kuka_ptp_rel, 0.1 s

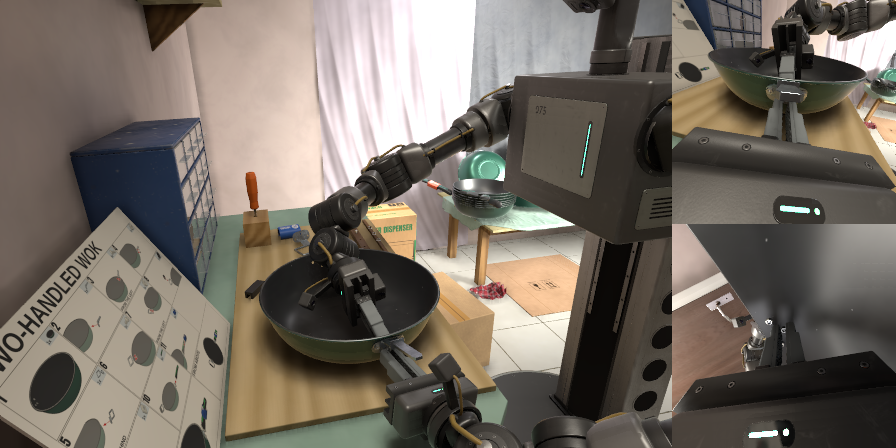R joints 68 -3 -76 53 -42 29 -36, 555 217 75, -19 93 -32, -12 -34 -93, 8. L joints 60 58 -98 86 17 49 -119, 549 248 61, 24 -97 -3, -97 -23 -12, 7. Torso joints 597. Base. Camera 700 728 475, -15 -92 -36, -98 18 -5

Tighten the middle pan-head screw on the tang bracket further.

R: GRIP(0.4)
L: PTP_REL {A1 -0.32, A2 0.32, A3 -0.32, A4 0.88, A5 1.26, A6 -1.62, A7 -3.30}
L: GRIP(0.0)
